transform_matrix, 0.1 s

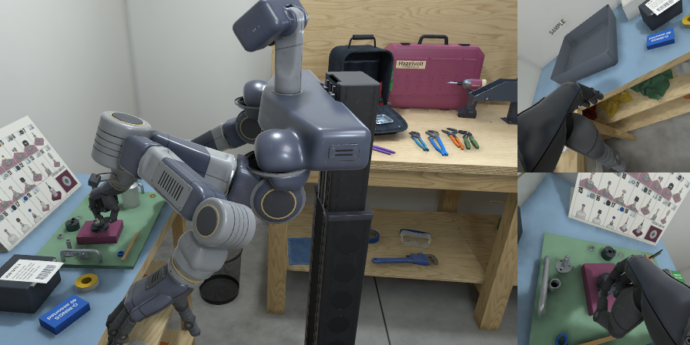R 516 -107 84, 5 9 -99, 80 -60 -1, 3, tips 18 34 106, 18 59 108, 6 44 65, -10 42 59, -22 41 53. L 296 407 182, 0 0 -100, -100 0 0, 96, tips 15 12 123, 21 -106 124, 4 -106 125, -13 -107 122, -28 -104 102. Base. Camera 180 924 699, -8 -90 -42, -100 9 1
right matrix: 0.598 0.800 0.054 0.516 0.794 -0.600 0.093 -0.107 0.107 -0.013 -0.994 0.084; gripper: 0.003; thumb: 0.018 0.034 0.106; index: 0.018 0.059 0.108; middle: 0.006 0.044 0.065; ring: -0.010 0.042 0.059; little: -0.022 0.041 0.053
left matrix: 0.000 -1.000 -0.002 0.296 -1.000 0.000 0.001 0.407 -0.001 0.002 -1.000 0.182; gripper: 0.096; thumb: 0.015 0.012 0.123; index: 0.021 -0.106 0.124; middle: 0.004 -0.106 0.125; ring: -0.013 -0.107 0.122; little: -0.028 -0.104 0.102
base: 0.000 0.000 0.000

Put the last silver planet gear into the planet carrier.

right matrix: 0.582 0.811 0.051 0.528 0.806 -0.584 0.093 -0.140 0.105 -0.013 -0.994 0.083; gripper: 0.000; thumb: 0.018 0.036 0.105; index: 0.018 0.056 0.106; middle: 0.006 0.045 0.065; ring: -0.010 0.041 0.059; little: -0.021 0.041 0.053
left matrix: 0.000 -1.000 -0.001 0.296 -1.000 0.000 0.001 0.407 -0.001 0.001 -1.000 0.183
